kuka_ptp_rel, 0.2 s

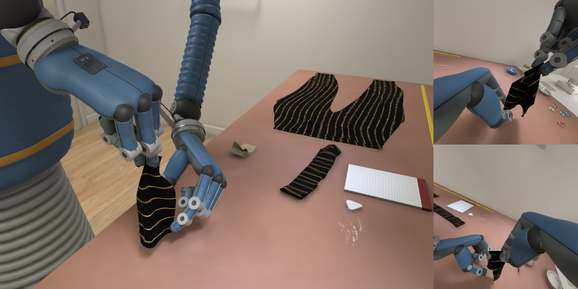R joints 139 -2 29 127 37 37 -20, 600 -17 234, 10 17 -98, 99 0 11, 0, tips 26 60 199, 30 84 201, 11 72 101, -19 69 90. L joints 93 33 35 105 -57 32 30, 614 23 61, -7 -79 -61, -99 14 -7, 8, tips 26 -51 197, 29 -99 200, 11 -70 119, -18 -64 106. Torso joints 298. Camera 952 -403 521, -42 78 -46, 88 47 0

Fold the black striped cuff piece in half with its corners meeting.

L: PTP_REL {A1 0.08, A2 -0.04, A3 -0.02, A4 0.08, A5 0.13, A6 0.03, A7 -0.06}
L: GRIP(7.8)
